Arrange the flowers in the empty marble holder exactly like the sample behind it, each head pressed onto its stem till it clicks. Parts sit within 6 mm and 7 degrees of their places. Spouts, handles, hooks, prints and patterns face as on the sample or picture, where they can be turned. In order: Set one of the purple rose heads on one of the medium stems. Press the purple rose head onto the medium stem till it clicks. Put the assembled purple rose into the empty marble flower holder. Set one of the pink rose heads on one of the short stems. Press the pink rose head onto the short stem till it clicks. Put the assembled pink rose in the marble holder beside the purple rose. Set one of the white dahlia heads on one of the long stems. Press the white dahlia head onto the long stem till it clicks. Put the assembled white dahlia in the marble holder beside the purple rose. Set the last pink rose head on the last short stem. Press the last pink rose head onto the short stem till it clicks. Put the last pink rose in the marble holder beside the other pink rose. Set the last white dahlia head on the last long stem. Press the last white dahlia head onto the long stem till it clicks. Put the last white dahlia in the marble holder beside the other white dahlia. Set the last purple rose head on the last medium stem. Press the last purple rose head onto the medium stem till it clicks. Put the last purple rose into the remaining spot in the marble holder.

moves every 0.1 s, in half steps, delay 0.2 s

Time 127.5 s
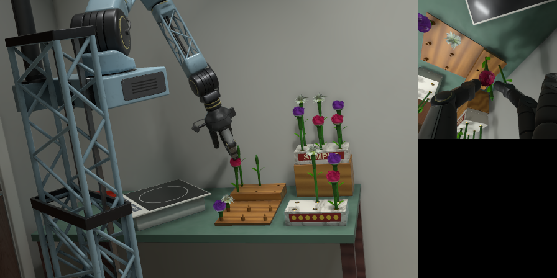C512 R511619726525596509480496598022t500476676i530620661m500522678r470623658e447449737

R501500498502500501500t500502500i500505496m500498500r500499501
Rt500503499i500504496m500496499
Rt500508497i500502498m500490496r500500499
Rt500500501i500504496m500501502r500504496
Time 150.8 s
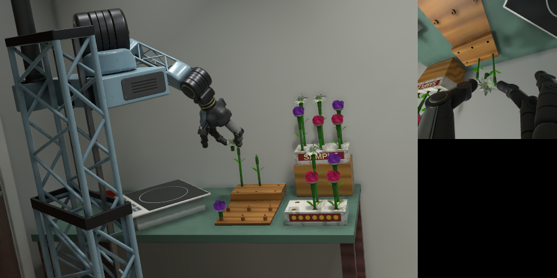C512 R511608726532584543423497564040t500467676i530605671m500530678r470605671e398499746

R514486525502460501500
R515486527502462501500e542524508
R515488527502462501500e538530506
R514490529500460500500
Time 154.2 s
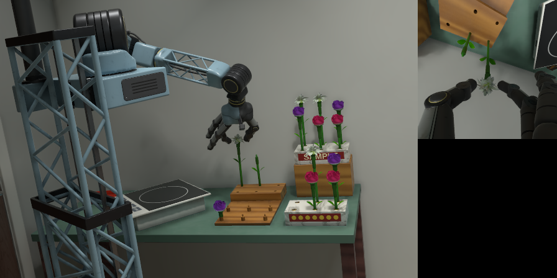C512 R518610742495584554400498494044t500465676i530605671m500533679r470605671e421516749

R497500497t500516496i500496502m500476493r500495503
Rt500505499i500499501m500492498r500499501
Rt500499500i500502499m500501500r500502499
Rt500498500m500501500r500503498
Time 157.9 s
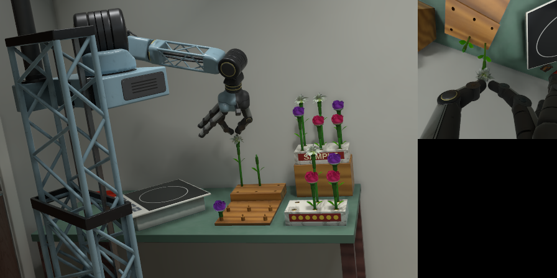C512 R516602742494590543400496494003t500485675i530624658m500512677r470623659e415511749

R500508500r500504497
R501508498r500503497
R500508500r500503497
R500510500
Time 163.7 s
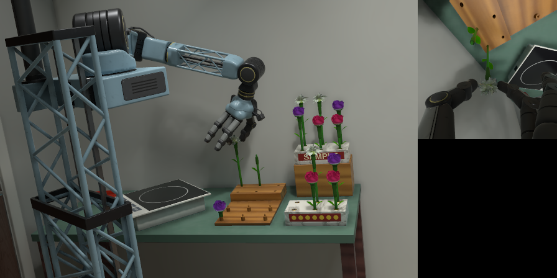C512 R516611743472591532422498438040t500467676i530612667m500531678r470613666e429513750

R511484483509500505500i500494503r500494504e540472501
R505472493e527444502
R501456498500502500500i500495502r500496502
R500448496500508500500
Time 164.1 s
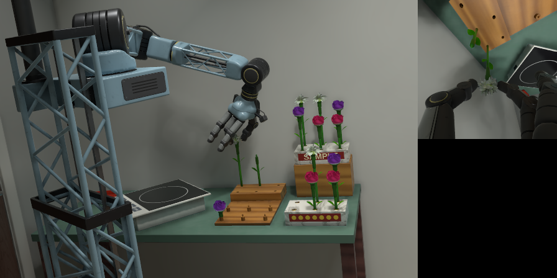C512 R518609741470588536422499438040t500467676i530605671m500531678r470605671e435511750

R502456488500520500500
R504470480500532500500
R505482476500538500500
R504486474499540502500e489478500
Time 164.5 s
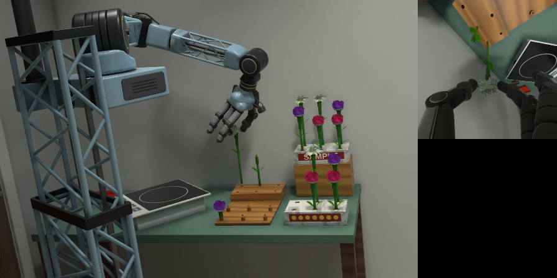C512 R518600740472588539418499443040t500467676i530600674m500531678r470601674e436500750

R506490472500540500500
R506492472500538500500
R506494474500538500500
R503496475500540500500
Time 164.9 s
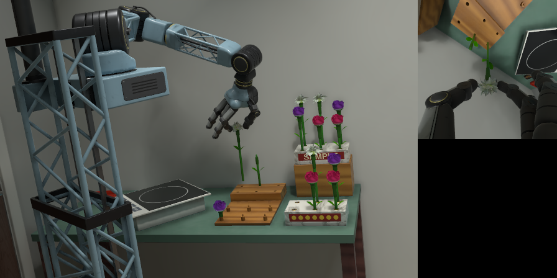C512 R520597734484588545405499469040t500467676i530599674m500531678r470601673e434495750

R503496475498540499500e479484498
R502494477498540499500
R504496478500538500500
R504498478500538500500
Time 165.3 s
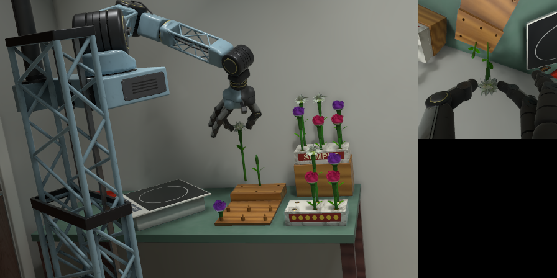C512 R521596729497588548400498497040t500467676i530599674m500531678r470601673e432490750

R505498476500540500500
R504498478498540499500e471482497
R502498479498540499500e467488496
R504498480500540500500
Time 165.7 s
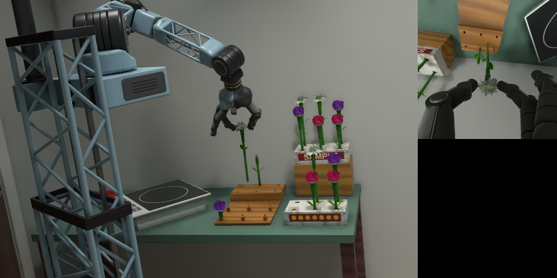C512 R522595724511587547403498526040t500467676i530599674m500531678r470601673e428485749

R504498480500540500500
R504498480498540499500
R504500480498540499500
R505498481501540498500
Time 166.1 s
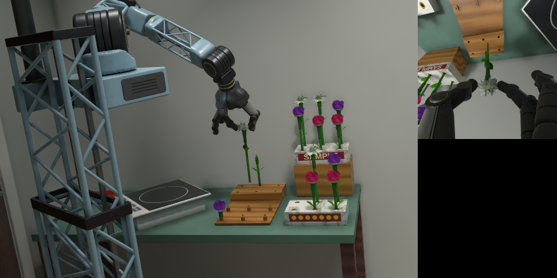C512 R523595720524587542415497553040t500467676i530599674m500531678r470601673e423481749

R507498481501538498500e474480494
R507498481498540499500e476478491
R505498483498540499500e478472489
R505498483498540499500e485468488
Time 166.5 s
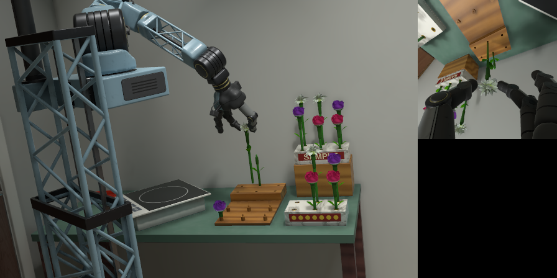C512 R525595716535587534434497575040t500467676i530599674m500531678r470601673e418476747

R507498481500540500500e491464490
R509498482500540500500e498462489
R509498482498540499500e503460486
R509498482498540499500
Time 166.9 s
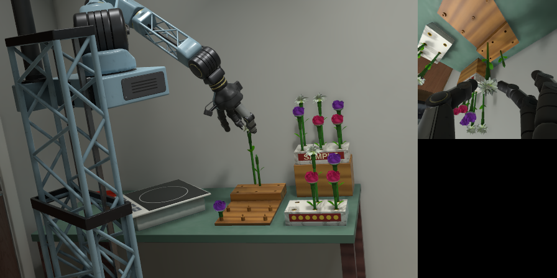C512 R526595712543587523458497591040t500467676i530599674m500531678r470601673e415469745

R508498484500540500500
R511498483500540500500
R511498483500538500500
R511498483500538500500
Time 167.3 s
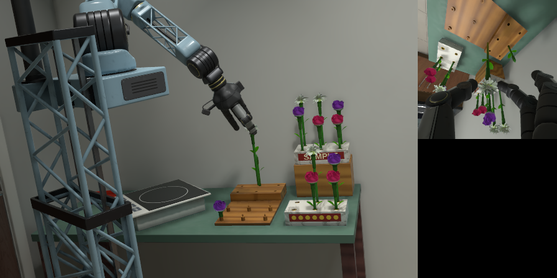C512 R528594707548587509486497599040t500467676i530599674m500531678r470601673e417460743

R510498485500540500500
R513496484500540500500
R515496482500540500500
R514498482499540502500
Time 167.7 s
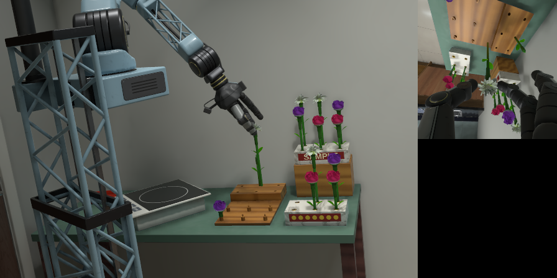C512 R530594703549587496515496599040t500467676i530599674m500531678r470601673e426449738

R514498482499540502500
R516498481500540500500
R518498481500538500500
R518498481500538500500
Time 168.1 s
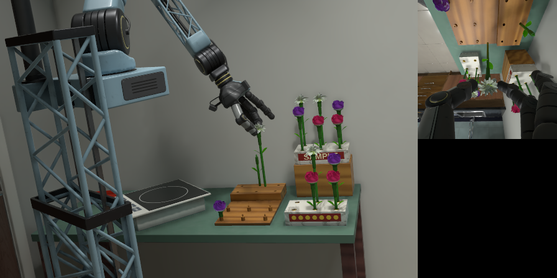C512 R533594699545587482543496590040t500467676i530599674m500531678r470601673e443436731

R520496482502540501500
R521498478501540503500
R522498476499538502500e585480454
R525498473500534500500e574488460
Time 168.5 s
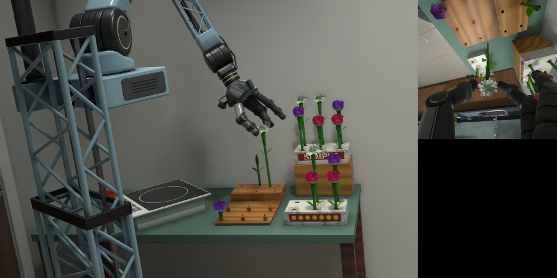C512 R537594695539587470567496574040t500467676i530599674m500531678r470601673e460430723

R535498464500522500500e559496469
R549498452e548500476
R560502440e552506477
R564506435502500501500e554512478
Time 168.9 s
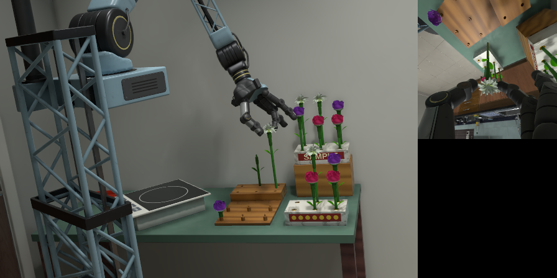C512 R542593689530587462582496557040t500467676i530599674m500531678r470601673e475427715

R554516444e547520488
R537524461
R517524483
R506518496
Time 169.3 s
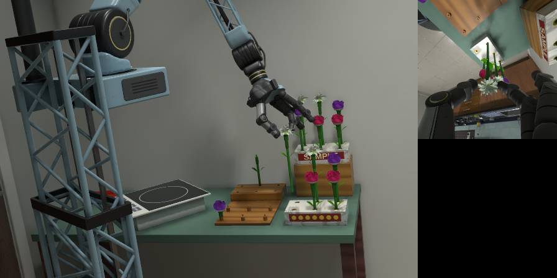C512 R554595676529588462583497556040t500467676i530599674m500531678r470601673e486430711

R500508500
hold
hold
hold
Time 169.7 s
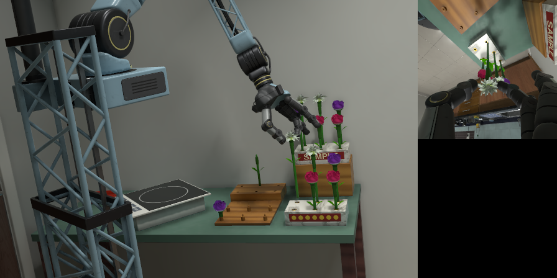C512 R557599674530588462583496556040t500467676i530599674m500531678r470601673e489434712

R500500500
hold
hold
R500502496499498502500
R497504490
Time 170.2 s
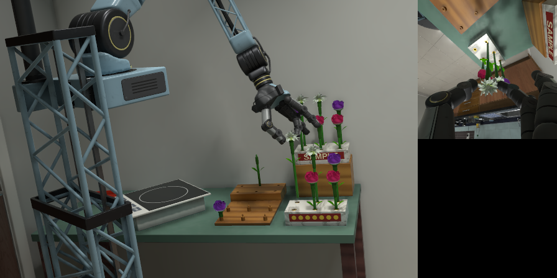C512 R557599674530588462583496556040t500467676i530599674m500531678r470601673e488434712

R497504490
R500504496
R501508498
R501512498
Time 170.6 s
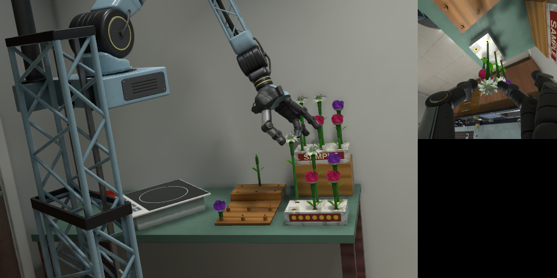C512 R556599673529588462582497557040t500467676i530599674m500531678r470601673e489434712

R500516500
R500516500
R500512500
R500508500
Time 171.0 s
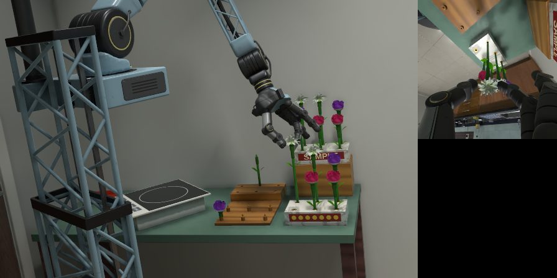C512 R557602673529588462582497557040t500467676i530599674m500531678r470601673e490436714

hold
hold
hold
R500508500
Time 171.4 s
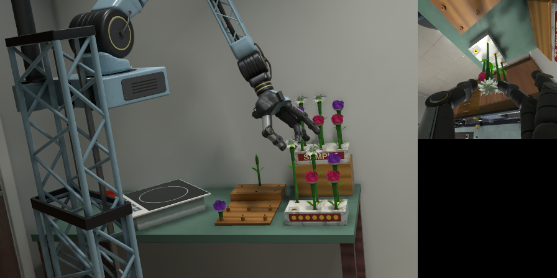C512 R557604673529588462582497557040t500467676i530599674m500531678r470601673e490438715

R500516500499498502500
R500522500
R500524500
R499524497
R498520499
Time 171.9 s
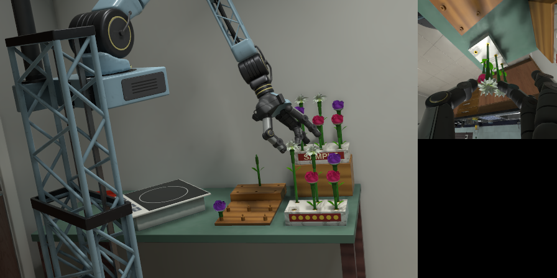C512 R557606673529588462582498558040t500467676i530599674m500531678r470601673e491441716

R500512500
R500506500
hold
R500502500
